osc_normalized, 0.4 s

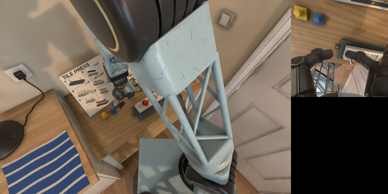R 417 324 926, 5 -4 -100, 75 -66 6, 28, tips 0 -27 157, 30 122 159, 0 24 160, -30 124 157. Base. Head 1 59. Camera 9 206 1645, 52 1 -85, 2 -100 0

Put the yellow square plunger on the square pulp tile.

[-0.150, 0.566, -0.007, -0.014, 0.008, -0.840, 0.62, 0.000, 0.000, 0.000, 0.000, 0.000, 0.000, 0.000, 0.000, 0.000, 0.000, 0.000, 0.000, 0.000, 0.000, 0.000, 0.000, 0.000]
